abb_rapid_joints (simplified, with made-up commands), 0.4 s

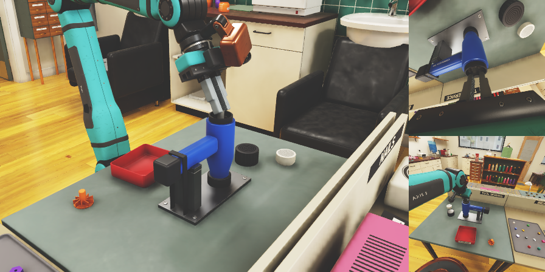R joints 16 -25 120 0 53 0, 500 -125 191, 52 -15 -84, 28 96 0, 12. Camera 870 -783 477, -48 77 -42, 85 53 1
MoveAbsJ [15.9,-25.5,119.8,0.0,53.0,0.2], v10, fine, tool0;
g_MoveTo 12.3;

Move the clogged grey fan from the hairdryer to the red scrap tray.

MoveAbsJ [15.9,-25.4,115.4,0.0,57.3,0.1], v100, fine, tool0;
g_MoveTo 0.0;
